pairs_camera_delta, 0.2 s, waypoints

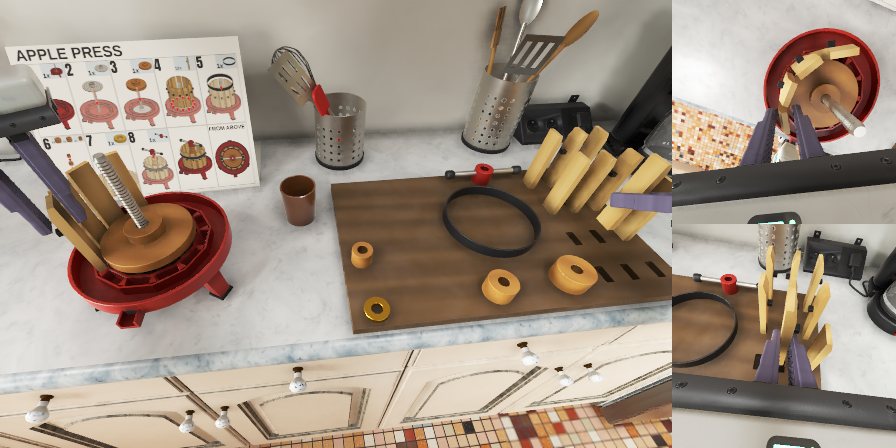R 484 -41 520, -8 -14 99, 99 -8 7, 11. L -351 -9 395, -1 69 73, 81 -42 41, 27. Base. Head 1 46. Camera 456, 0 -69 -72

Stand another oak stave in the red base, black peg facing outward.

R: position x=-37 y=-9 z=-16 rotation rx=+0.0 ry=-0.1 rz=-0.1 grip=-11 | L: position x=+0 y=-13 z=-14 rotation rx=+0.1 ry=+0.0 rz=+0.0 | base forward=+0 left=+0 turn_left=+0.0 | head pan=-0.1 tilt=-0.1
